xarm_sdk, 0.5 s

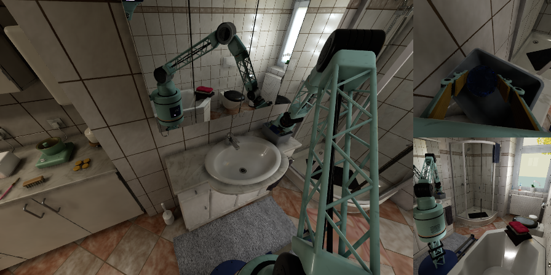R 974 -467 352, 62 -21 -75, -60 -75 -29, 88. Base. Camera 65 203 1082, 75 -6 -65, -8 -100 0
arm.set_servo_cartesian([973.5, -467.5, 352.0, -159.2, -36.4, -51.3])
arm.set_gripper_position(427)
base.move(0.0, 0.0, 0.0)

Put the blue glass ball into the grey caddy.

arm.set_servo_cartesian([974.1, -468.7, 328.4, -159.6, -36.7, -51.0])
arm.set_gripper_position(382)
base.move(0.0, -0.1, 0.0)
